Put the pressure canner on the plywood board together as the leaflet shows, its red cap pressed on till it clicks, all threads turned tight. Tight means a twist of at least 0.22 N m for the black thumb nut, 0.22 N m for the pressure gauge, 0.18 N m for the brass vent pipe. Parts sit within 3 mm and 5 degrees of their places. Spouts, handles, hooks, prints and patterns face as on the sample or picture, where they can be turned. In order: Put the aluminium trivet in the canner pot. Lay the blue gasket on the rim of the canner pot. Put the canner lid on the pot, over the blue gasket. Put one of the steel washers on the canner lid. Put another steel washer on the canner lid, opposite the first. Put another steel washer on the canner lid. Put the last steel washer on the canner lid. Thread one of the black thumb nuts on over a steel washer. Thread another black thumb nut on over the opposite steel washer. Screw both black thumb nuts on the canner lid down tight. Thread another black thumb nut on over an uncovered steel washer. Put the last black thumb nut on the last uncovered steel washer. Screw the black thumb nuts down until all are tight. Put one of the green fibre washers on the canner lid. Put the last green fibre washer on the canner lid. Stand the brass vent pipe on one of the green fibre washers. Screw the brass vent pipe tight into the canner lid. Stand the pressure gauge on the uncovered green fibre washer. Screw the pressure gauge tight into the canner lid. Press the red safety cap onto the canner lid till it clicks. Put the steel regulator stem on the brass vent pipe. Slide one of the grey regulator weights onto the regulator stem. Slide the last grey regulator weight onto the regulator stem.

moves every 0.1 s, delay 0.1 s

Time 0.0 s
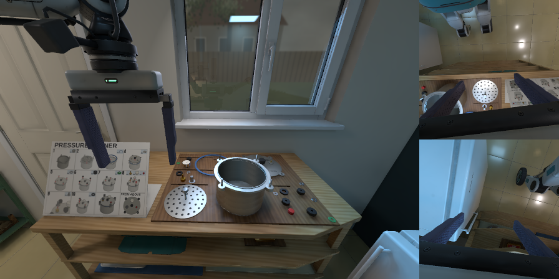C524 R634600288500600500400500491128e631512216 L464543312500600500400500491128e411490260

hold
R500495500
R500486500
R500472500
R500459500
R500452500
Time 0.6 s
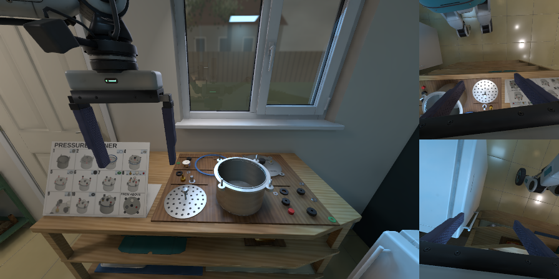C524 R634591288500600500400500492128e630511214 L464543312500600500400500491128e411490260

R500450500
R500459500
R500472500e495491501
R500485500
R500494500
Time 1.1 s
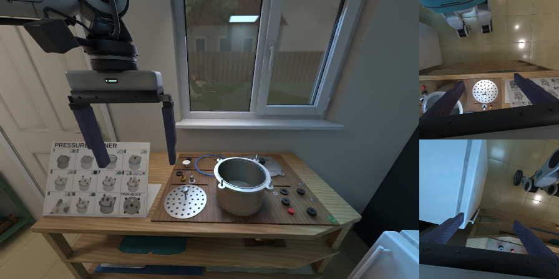C524 R634569288500600500400500491128e627505213 L464543312500600500400500491128e411490260

hold
hold
hold
B501500497
B503500488
B507500475
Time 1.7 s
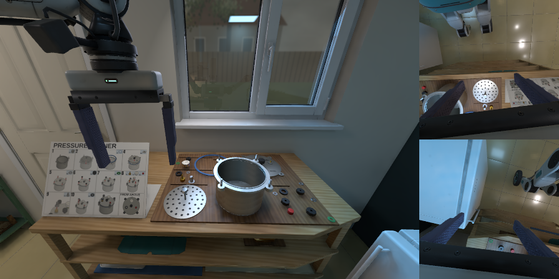C524 R635569288500600500400500491128e627505214 L464543312500600500400500491128e411490259

B510500463
R501501500 L501500501 B513499453
B515499444
R501500499 L502500500 B517499436
B519499431
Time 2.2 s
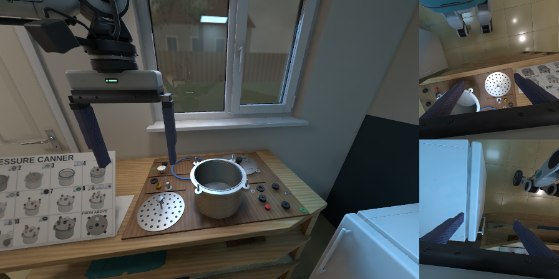C524 R635569288500600500400500491128e627505215 L464543312500600500400500491128e410490257

R500500499 B520499427
B520499425
B520498426
L500500500 B519498429
B518499433
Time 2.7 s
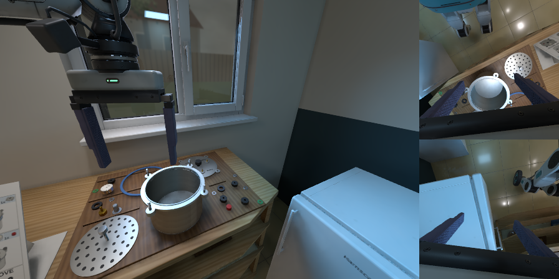C524 R635569287500600500400500491128e627505215 L464543312500600500400500491128e410490256

R500500500 B516499439
B514499447
R500500500 B512500457
B509500468
R499500501 B505500480
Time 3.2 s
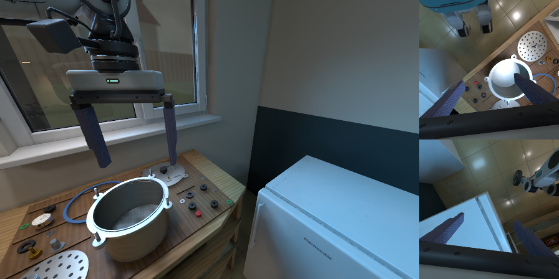C524 R635569287500600500400500491128e627505213 L464543312500600500400500491128e411490258

L499500499
R499500500 B502500505
R499499500 B505500517
L499500501 B509500530
R499500502 L498500501 B513501542
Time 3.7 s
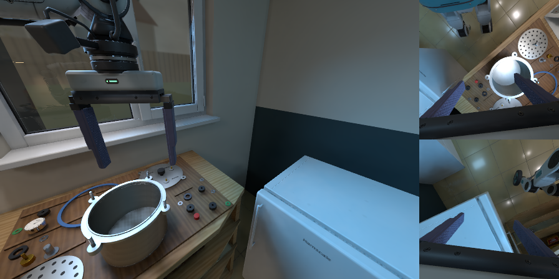C524 R634569288500600500400500492128e627505211 L464543312500600500400500491128e412490261

B516501553
R499500501 B518501561
R499500501 B520501567
R500500501 B521501571
L499501500 B522501573
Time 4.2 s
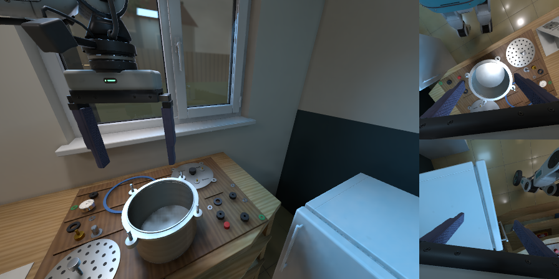C524 R634569288500600500400500492128e627505209 L463543312500600500400500491128e412490261

B522502573
B520502569
B518501564
B516501556
B514501546
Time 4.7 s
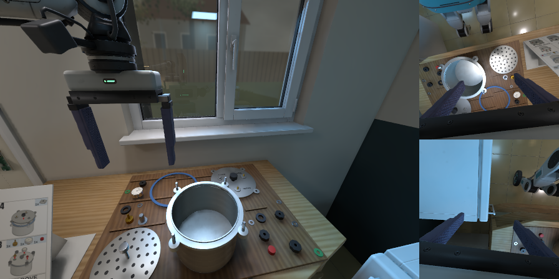C524 R634569288500600500400500491128e627505210 L463543311500600500400500491128e412490261

L501500500 B511500535
R500500499 B507500523
R501500498 B502500511
L501499499
hold
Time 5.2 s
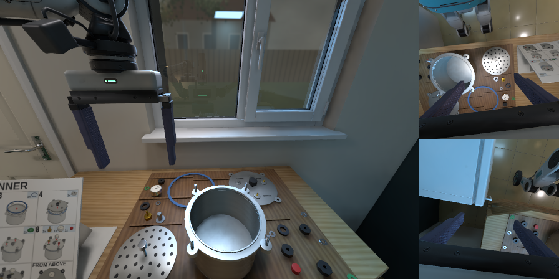C524 R634569288500600500400500492128e627505213 L464543312500600500400500491128e411490260

hold
hold
R500500500
hold
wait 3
R499502501501499501500
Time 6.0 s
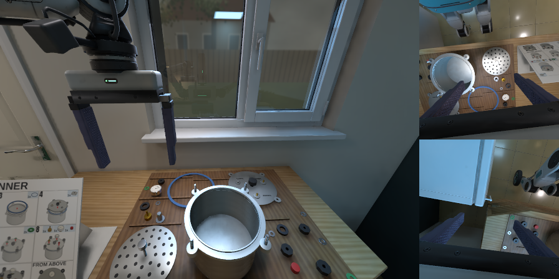C524 R634569288500600500400500491128e627505213 L464543312500600500400500491128e411490260

R498504502501499503500
R497506503502498504500e507512499
R495508505503497505500e509517498
R492510507504496507500e510520499
R490512509505495508500e511523500
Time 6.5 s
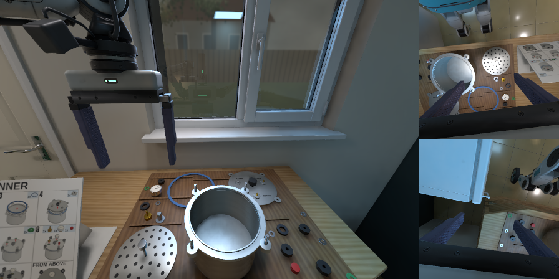C524 R632572290493600504401493487128e631513212 L464543312500600500400500491128e411490260

R487512512505493509500e511525502
R483512515506492509500e511527505
R480512519507491510500e512532509
R475510522508488510500e511532513
R471507525508487510500e509530518
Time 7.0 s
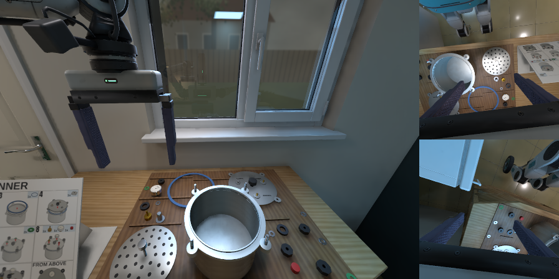C524 R625578297475596512406479473128e636525215 L464543312500600500400500491128e411490260

R466504527508486509500e507529522
R462501530509484508500e506529528
R458497533509484508500e503525535
R453495537507486507500e499520542
R450497538504489506500e495517549
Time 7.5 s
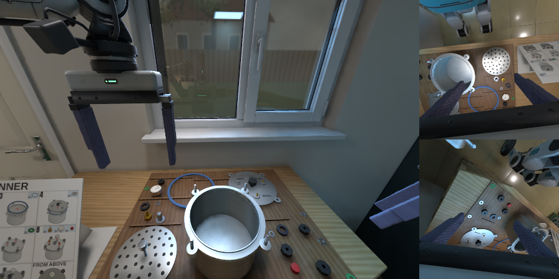C524 R605580313455588517423471444128e639541229 L464543312500600500400500491128e411490260

R450497539501493505500e490509551 Le501499500
R452499538497497503500e486501551 Le501500501
R455500537495501501500e482494551 Le500501501
R459502534493504498500e478488546
R464500532494505495500e476483542
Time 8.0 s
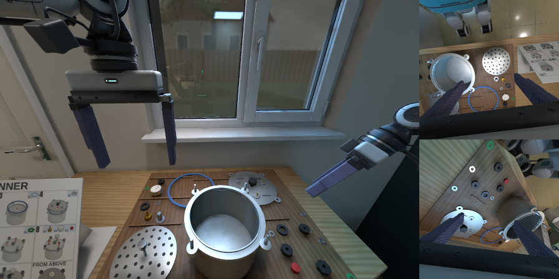C524 R578579334447584509432464436128e632545258 L464543312500600500400500491128e411490260

R469498530495506492500e474478537
R475496528497508490500e473473532
R481492527499508489500e473471525
R486489525500508489500e473471520
R490487522502509489500e474472517
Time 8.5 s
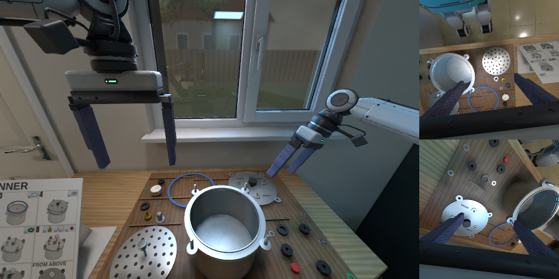C524 R561577350462592507419471448128e617531279 L464543312500600500400500491128e411490260

R494486520503509489500e476474512
R497485518504508490500e478476509
R499485516504507492500e481478505
R500486513504506493500e484482503
R501489509503504495500e488487502
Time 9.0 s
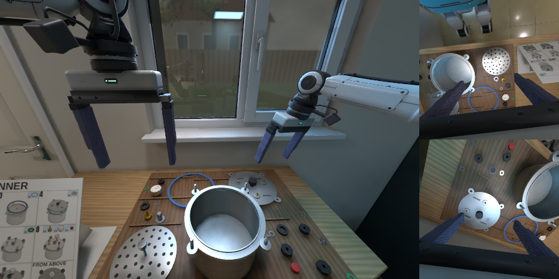C524 R558569361483597516408490461128e604517285 L464543312500600500400500491128e411490260

R501492506502503496500e492491501
R501496503e496495500
R500498501
hold
hold
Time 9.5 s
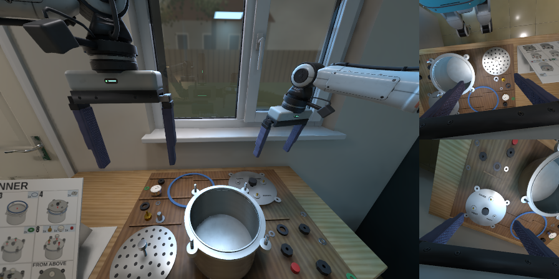C524 R559566364490598520406497466128e600513285 L464543312500600500400500491128e411490260

R500502501500500500460 L500500500500499500500
R499507504500500500460 L500500500500496500500
R498514508500500500460 L500500500500491500460
R497528515501500500460 L499505500500482500460
R496542521501500500461 L497511500500474500460e499496494
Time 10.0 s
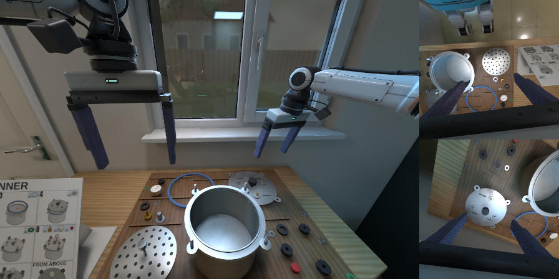C524 R558569366490598519406497466103e599514287 L464543312500600500401500484128e411490260

R495551525 L495522501500469500460e497497494
R494553526 L494533500500467500460e494500496
R494551525 L491544500500467500460e491503498
R495546523 L489552500500468500460e487511503
R497534516 L489556499500471500463e485517508
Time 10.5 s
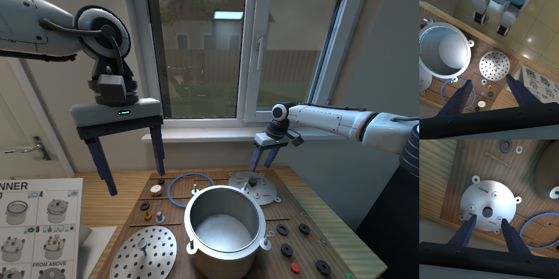C524 R555596379490598520406497466064e590528296 L461558312500600500426500432083e408489258

R498521510 L490557500500473499500e484520511
R499509505 L490557500501472499500e484524514
L489556499500470500500e482531516
L491549499500468500500e485531515
L493541500501467500500e489527511
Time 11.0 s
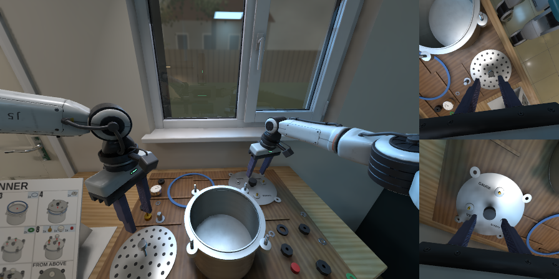C524 R554606384490597520406497466064e585534299 L455590311500600500474500403046e400502265

L495530500501468500500e494516507
L497519500500471500500e497511505
L498510500500478500500e496510503
L499504500500486500500e496507501
hold
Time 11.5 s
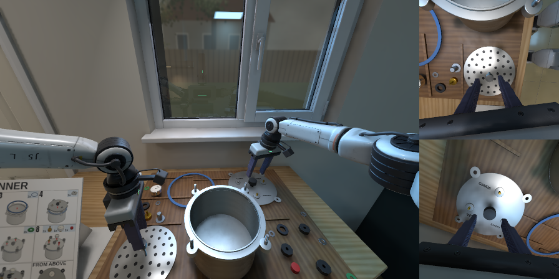C524 R554606384490597520406497466064e585534299 L452605311500600500529500404046e396512269

hold
L500500500500500500500
hold
L500501500
L500505500
L500511500
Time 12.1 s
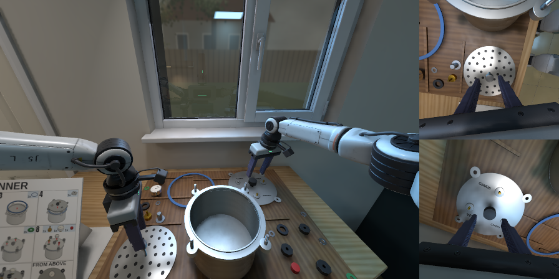C524 R554606384490597520406497466064e585534299 L452606311500600500534500406046e396512269

L500517499
L499520499
L499516499
L500509500e498508503
L501504500
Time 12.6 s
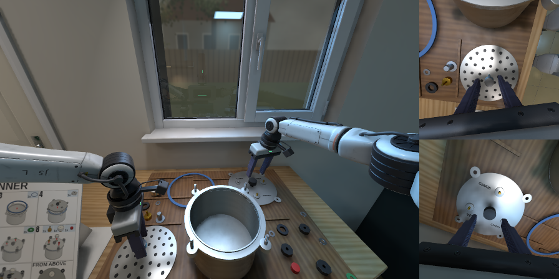C524 R554606384490597520406497466064e585534299 L452614311500600500534500406046e396516271

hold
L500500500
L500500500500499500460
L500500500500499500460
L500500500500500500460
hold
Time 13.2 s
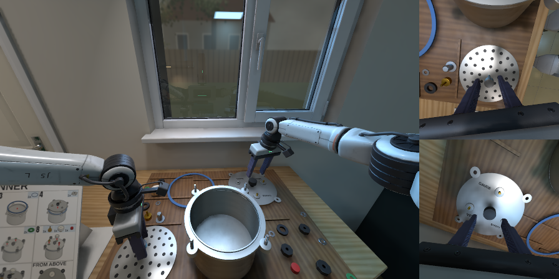C524 R554606384490597520406497466064e585534299 L452615311500600500535500406046e395518272

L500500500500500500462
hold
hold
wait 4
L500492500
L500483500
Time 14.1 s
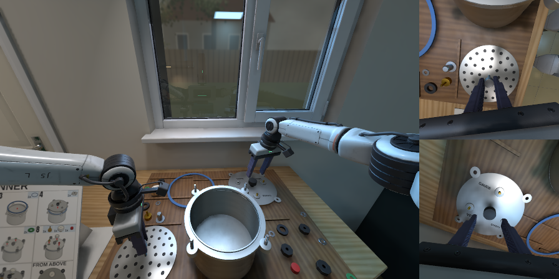C524 R554606384490597520406497466064e585534299 L452615311500600500534500406023e395517271

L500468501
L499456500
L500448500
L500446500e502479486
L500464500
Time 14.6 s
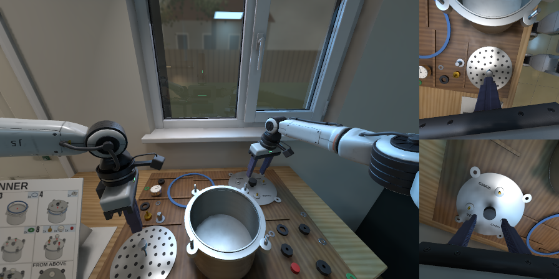C524 R554606384490597520406497466064e585534299 L452592311500600500535500406000e394511266

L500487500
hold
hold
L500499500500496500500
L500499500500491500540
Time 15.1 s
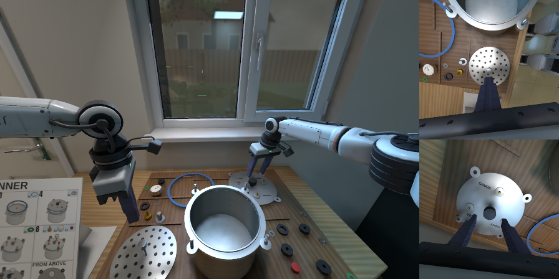C524 R554606384490597520406497466064e585534299 L452586311500600500535500406000e395507264

L500501500500484500540
L500504500500477500540
L501510500500471500540
L501517500500469500534e505497502
L500523500500468500500e506498503
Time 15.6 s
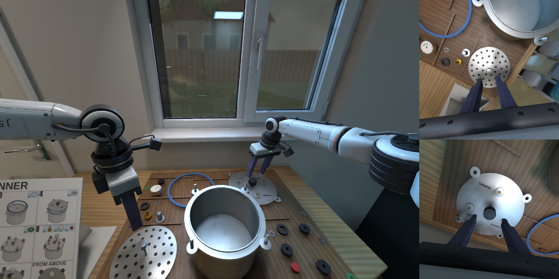C524 R554606384490597520406497466064e585534299 L452589311500600500570500429044e395506264

L500527501500468500500e502507507
L500527501500468500500e499512509
L500524500500468500500e497514508
L500518500501470500500e496513506
L501512500501474500500
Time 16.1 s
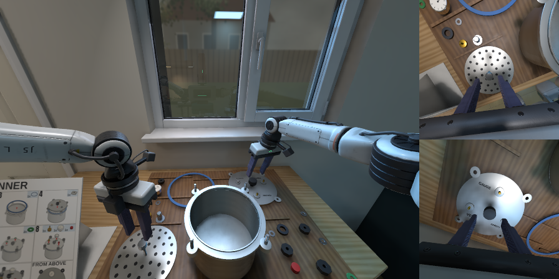C524 R554606384490597520406497466064e585534299 L452602311500600499598500482046e396509267

L501506500500481500500
L500503500500488500500
L499501500500494500500
hold
hold
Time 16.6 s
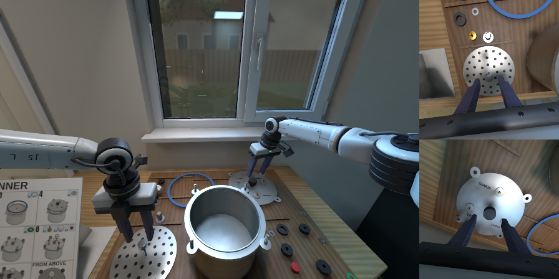C524 R554606384490597520406497466064e585534299 L452605311500600500600500509046e396511268

hold
L500505500
L500511500
L500517499e497512505
L500519499e494518506
L500516500
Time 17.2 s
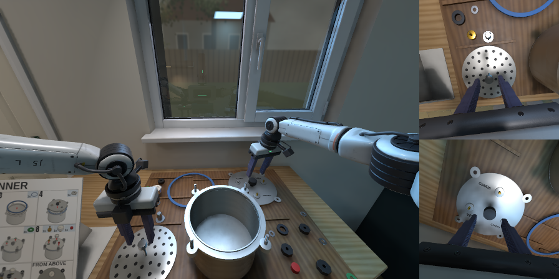C524 R554606384490597520406497466064e585534299 L452610311500600500600500508046e396514270

L500510500
L500504500
hold
hold
L500500500500500500460
L500500500500500500460
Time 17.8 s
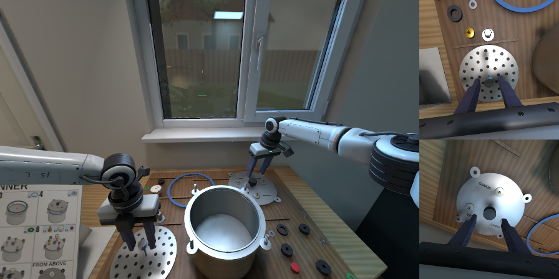C524 R554606384490597520406497466064e585534299 L452615311500600500600500508046e395518271

L500500500500500500460
hold
L500500500500500500460
hold
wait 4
L500493500
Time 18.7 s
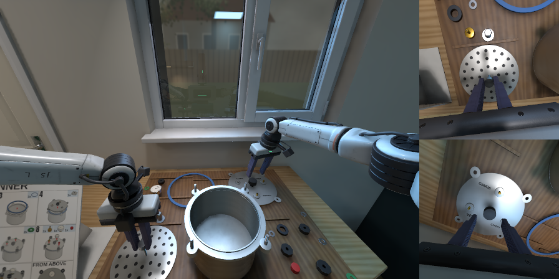C524 R554606384490597520406497466064e585534299 L452615311500600500600500508023e395518271

L500483500
L500467500
L500454500
L500446501
L500444501e500479485
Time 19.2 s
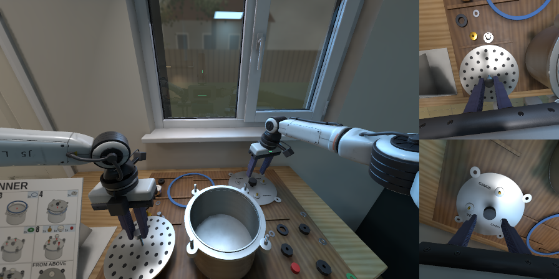C524 R554606384490597520406497466064e585534299 L452598311500600500600500508023e394513268

L500450500e502481487
L502458500e503485491
L508468501e508488497
L517476503e515489504
L533481506e526488512
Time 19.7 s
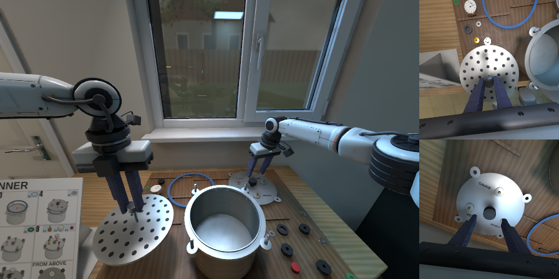C524 R554606384490597520406497466064e585534299 L454575311500600500600500508023e396503263

L546483509e537487518
L554486509e543490519
L555488509e546493518
L555489510e548495516
L555491510e549498514
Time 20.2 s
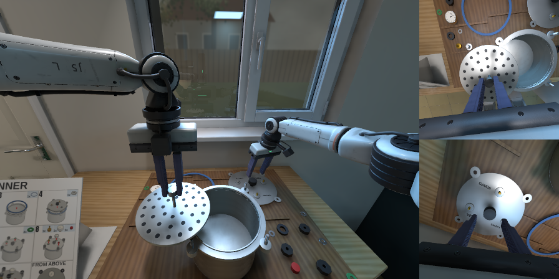C524 R554606384490597520406497466064e585534299 L481567316499600499600501508023e417498272

L553495509e548502511
L547499508
L532503506
L517507503
L505505502
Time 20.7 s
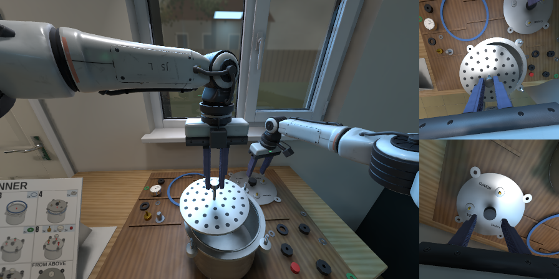C524 R554606384490597520406497466064e585534299 L505567320499600500600501508023e442500278

hold
hold
L500499499
hold
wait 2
L506500501
